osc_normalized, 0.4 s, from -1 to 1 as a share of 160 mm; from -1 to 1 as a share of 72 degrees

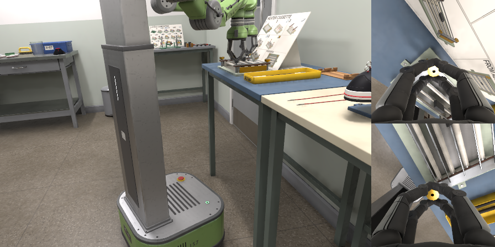R 402 -33 894, 0 0 -100, 70 -72 0, 0, tips 19 -5 146, 18 1 145, -18 4 146, -18 -2 146. L 629 127 894, 0 0 -100, 45 -89 1, 0, tips 19 5 146, 18 -1 145, -18 -3 146, -18 3 146. Base. Camera -446 -997 1055, 46 81 -35, 86 -51 -6

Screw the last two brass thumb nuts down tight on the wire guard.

[-0.001, 0.003, -0.039, -0.001, 0.003, -0.002, 0.99, 0.000, 0.000, 0.000, 0.000, 0.000, 0.000, 0.000, 0.000, 0.000, 0.000, 0.000, 0.000, 0.006, -0.001, -0.036, 0.000, 0.000, 0.000, 0.99, 0.000, -0.006, -0.007, 0.000, 0.019, -0.013, 0.000, 0.018, -0.013, 0.000, -0.012, -0.013, 0.000, 0.000, 0.000]
